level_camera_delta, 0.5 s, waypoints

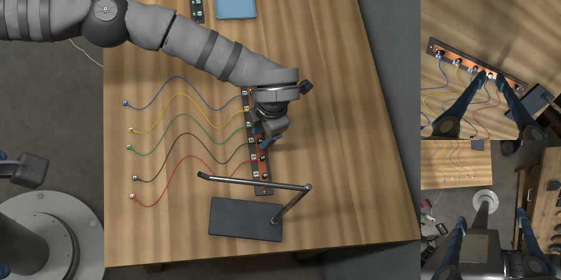R -220 525 115, 0 100 0, 20 0 -98, 124. L 196 967 409, 7 100 -1, 39 -3 -92, 25. Camera 1022, 7 92 38, 100 -7 0

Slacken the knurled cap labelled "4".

R500500500 L499520500
